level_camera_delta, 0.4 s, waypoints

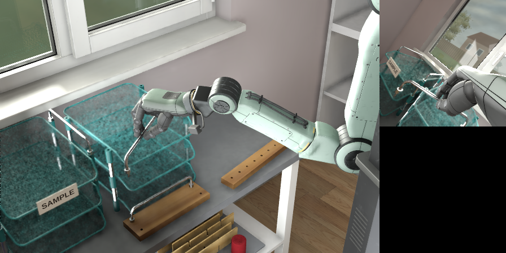R -140 755 1104, -44 88 19, -81 -48 34, 2, tips 19 44 149, 31 65 151, 8 67 150, -14 52 67. Base. Camera 1032, -1 56 83, 100 3 0

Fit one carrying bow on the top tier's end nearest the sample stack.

R434489532500451501498t502518494i498490496m499493497r500500500 B500500500
